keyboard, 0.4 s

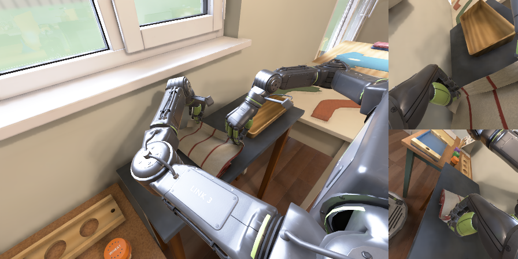R 142 451 471, 0 100 0, -87 0 -49, 0, tips 15 38 123, 21 52 125, 5 49 125, -12 47 122, -28 49 109. L -1 453 609, -4 100 5, -51 2 -86, 0, tips 18 -35 125, 20 -49 125, 5 -44 124, -13 -47 122, -28 -49 110. Base. Camera 532, -3 64 77, 100 4 0

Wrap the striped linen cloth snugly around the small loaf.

R> d21 f38 w19 index 0 -1 0 L> d19 f36 w18 k1 l1
